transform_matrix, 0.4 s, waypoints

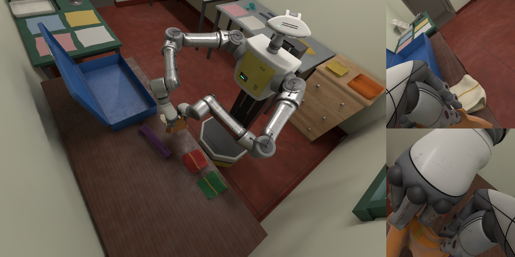R 673 -52 938, 0 0 -100, 2 100 0, 0, tips 17 39 135, 27 52 135, 6 51 135, -11 47 60. L 588 -49 938, 0 -1 -100, 2 100 -1, 0, tips 17 -39 135, 26 -54 136, 7 -54 135, -11 -46 60. Base. Camera 1000 395 1776, -41 -36 -84, -79 59 14
right matrix: -1.000 0.021 0.005 0.673 0.021 1.000 -0.004 -0.052 -0.005 -0.004 -1.000 0.938; gripper: 0.000; thumb: 0.017 0.039 0.135; index: 0.027 0.052 0.135; middle: 0.006 0.051 0.135; ring: -0.011 0.047 0.060
left matrix: -1.000 0.024 0.001 0.588 0.024 1.000 -0.014 -0.049 -0.001 -0.014 -1.000 0.938; gripper: 0.000; thumb: 0.017 -0.039 0.135; index: 0.026 -0.054 0.136; middle: 0.007 -0.054 0.135; ring: -0.011 -0.046 0.060
base: 0.000 0.000 0.000

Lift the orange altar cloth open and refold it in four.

right matrix: -1.000 0.012 0.004 0.672 0.012 1.000 -0.013 -0.064 -0.004 -0.013 -1.000 0.926; thumb: 0.018 0.055 0.130; index: 0.024 0.045 0.132; middle: 0.006 0.045 0.131; ring: -0.011 0.046 0.061
left matrix: -1.000 0.012 0.005 0.586 0.011 1.000 -0.015 -0.062 -0.005 -0.015 -1.000 0.926; thumb: 0.018 -0.056 0.130; index: 0.023 -0.046 0.133; middle: 0.006 -0.047 0.132; ring: -0.011 -0.047 0.060
